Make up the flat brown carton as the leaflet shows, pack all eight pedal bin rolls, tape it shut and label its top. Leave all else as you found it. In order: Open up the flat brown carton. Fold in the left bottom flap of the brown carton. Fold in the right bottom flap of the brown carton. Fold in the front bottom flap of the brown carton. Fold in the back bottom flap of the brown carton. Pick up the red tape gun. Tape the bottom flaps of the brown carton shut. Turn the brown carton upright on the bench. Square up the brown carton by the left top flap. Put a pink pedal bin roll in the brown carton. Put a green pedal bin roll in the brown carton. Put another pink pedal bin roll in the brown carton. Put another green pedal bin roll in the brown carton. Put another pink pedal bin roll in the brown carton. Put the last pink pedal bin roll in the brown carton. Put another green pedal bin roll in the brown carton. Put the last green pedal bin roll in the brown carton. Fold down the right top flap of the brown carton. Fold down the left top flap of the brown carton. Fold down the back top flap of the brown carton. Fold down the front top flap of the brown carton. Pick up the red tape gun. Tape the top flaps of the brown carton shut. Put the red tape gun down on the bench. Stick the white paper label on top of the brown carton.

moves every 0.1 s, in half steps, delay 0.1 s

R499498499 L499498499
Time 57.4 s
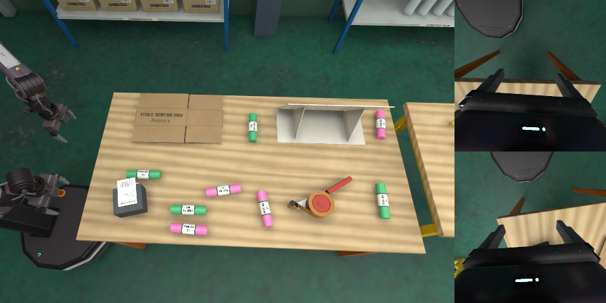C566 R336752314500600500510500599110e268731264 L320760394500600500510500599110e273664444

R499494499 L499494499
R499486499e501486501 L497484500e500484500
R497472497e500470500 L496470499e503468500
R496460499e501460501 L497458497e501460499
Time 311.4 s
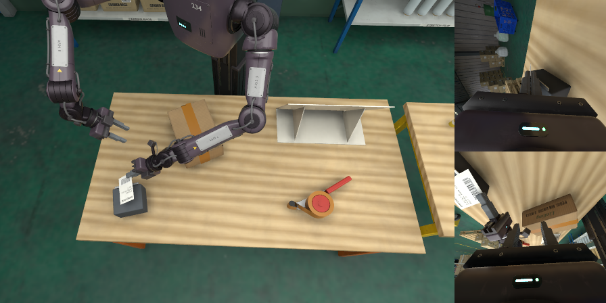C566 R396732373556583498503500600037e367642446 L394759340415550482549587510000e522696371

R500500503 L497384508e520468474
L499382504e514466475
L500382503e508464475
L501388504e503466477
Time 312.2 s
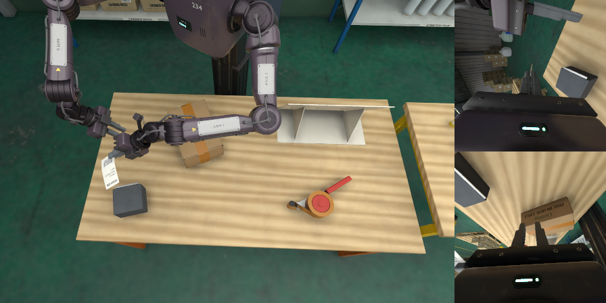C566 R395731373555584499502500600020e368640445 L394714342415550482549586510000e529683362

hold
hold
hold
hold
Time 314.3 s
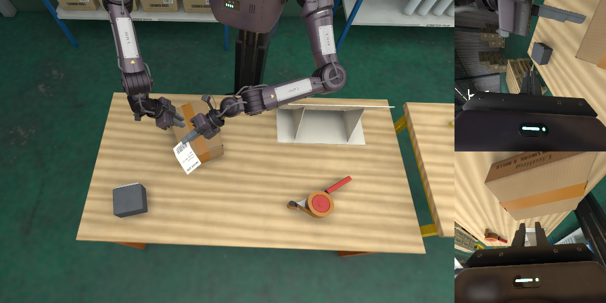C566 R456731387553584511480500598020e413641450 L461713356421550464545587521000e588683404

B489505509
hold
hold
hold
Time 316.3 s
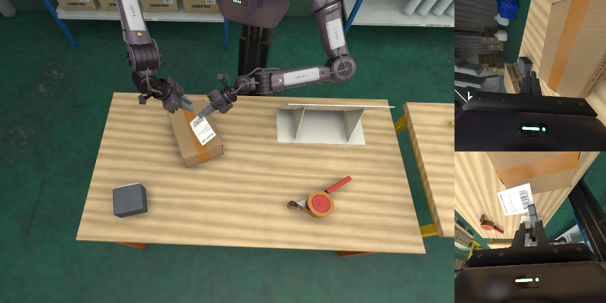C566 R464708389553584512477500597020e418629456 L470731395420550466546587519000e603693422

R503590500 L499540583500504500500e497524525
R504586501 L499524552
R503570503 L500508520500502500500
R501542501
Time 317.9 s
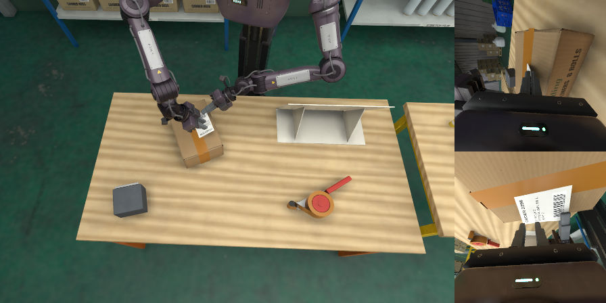C566 R475749393553584513477500597020e422652450 L469756413419550470547586517000e601703431

R504534504 L501502501
R500530503
R501528501 L501500501500500500514
R501516501 L501496501
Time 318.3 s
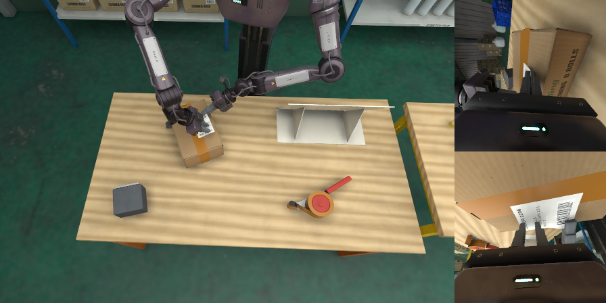C566 R476758393554583512477500597020e424657449 L469758413419550470547586517000e600703431

R500508503 L500492503
hold
hold
L503496503
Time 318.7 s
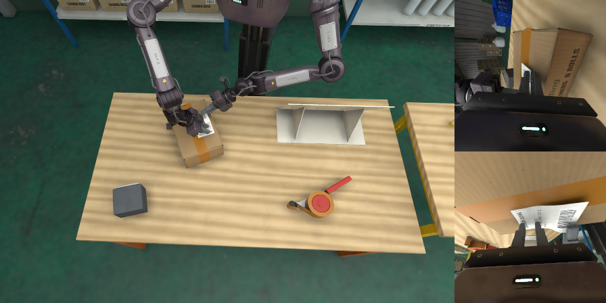C566 R476759393554583513477500597020e425658449 L469757413419550470547587517011e600703431

L507496504
L521496510
L537496514
L544498515
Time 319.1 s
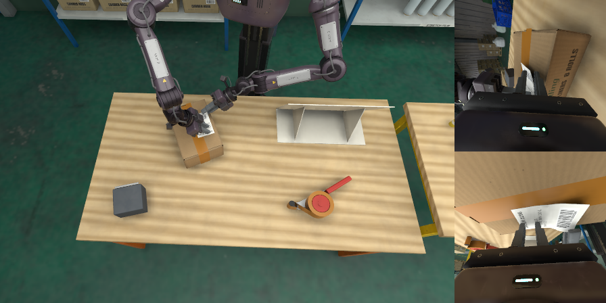C566 R476759393554583512477500597020e425658449 L471757414419550470547586517014e602702432

R501504504500500503540 L541490515499500501536e535482501
R501490507500500503540 L530458513
R503476511500500500540e489480506 L517422506500500500500
R506476520499502499540 L509402506
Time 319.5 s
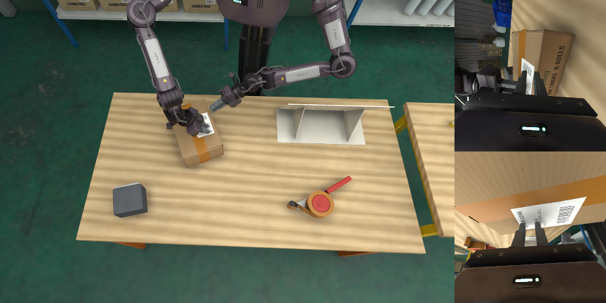C566 R477759394553584513477500597020e425658449 L480753416419550470547587517014e611699432

R507488533500502500540 L504402507500500500540
R509494537500500500527 L501440504500500500540
R509498534 L500480500500500500540
R507504527 L500498500500500500540
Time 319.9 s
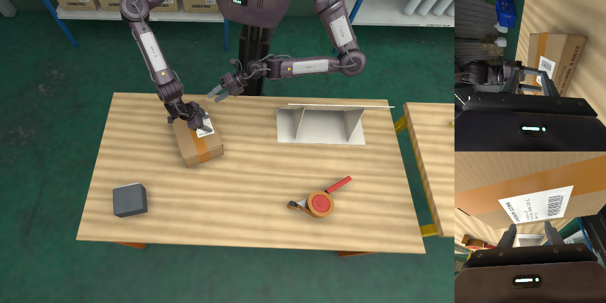C566 R478756399553584512478500598060e419655453 L481734417419550470547586517054e615693430

R504510521 L501500501500500500540
R503518511 L500500503499500501527
R500520506
R494498500
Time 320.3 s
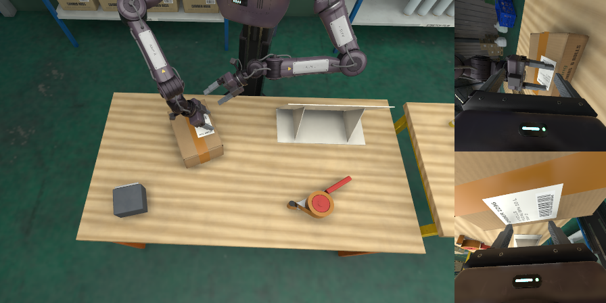C566 R479758403553584512478500598075e418657455 L481734417419550470547587517110e615693430

R484476496
R470478490
R456490487
R456502487
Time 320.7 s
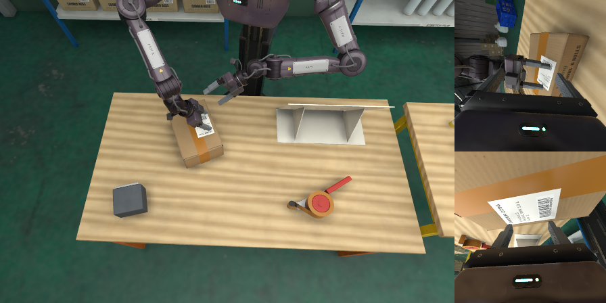C566 R475756402553584512478500597075e417655455 L481734417419550470547587517110e615693430

R466510489
R483518494
R494516500
R499478501
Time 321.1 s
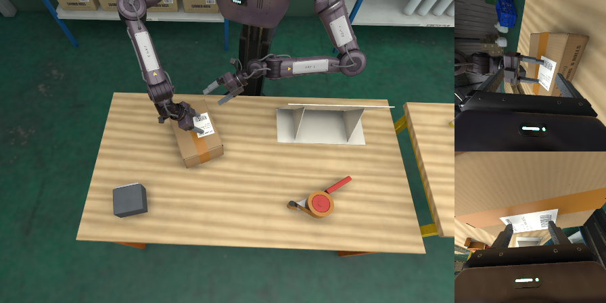C566 R468758399554584512478500597075e418656454 L481734417419550470547587517110e615693430

R494436497499500501535
R491414486
R491412475e507450493
R491412460
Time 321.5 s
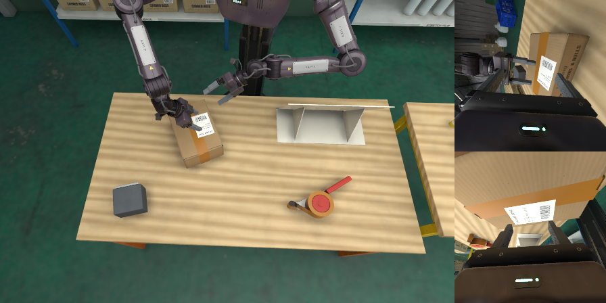C566 R466748398553584512478501597075e415650456 L481734417419550470547587517110e615693430

R493420453
R497450469
hold
R501498504
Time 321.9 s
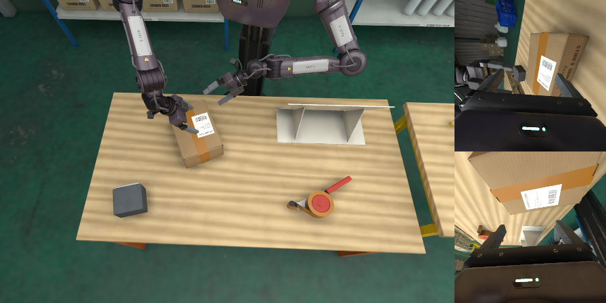C566 R465732389553584512478500597110e419641452 L481734417419550470547587517110e615693430

hold
hold
hold
hold
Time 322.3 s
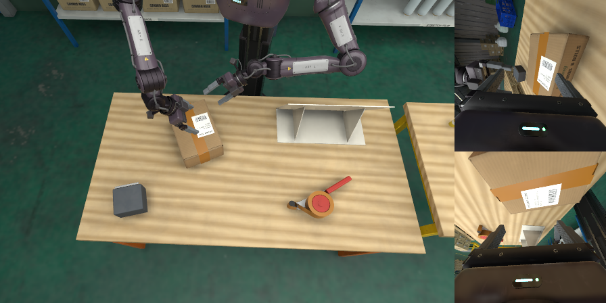C566 R465731389553584512478500597110e419641452 L481734417419550470547587517110e615693430

hold
hold
L501498501
hold
